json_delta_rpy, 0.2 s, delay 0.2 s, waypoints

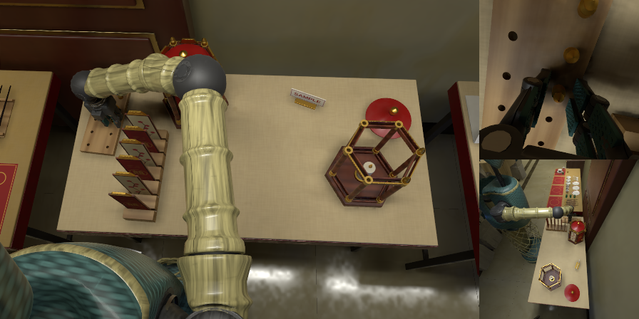R 653 316 41, 1 -1 -100, 6 -100 1, 32. Base. Camera 156 -255 1252, 33 8 -94, 19 -98 -1

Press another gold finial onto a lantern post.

{"arm": {"position": {"x": 0.6, "y": 0.4, "z": -4.9}, "rotation": {"roll": -0.1, "pitch": -0.3, "yaw": -0.5}}, "base": {"forward": 0.1, "left": 0.0, "turn_left": 0.0}}
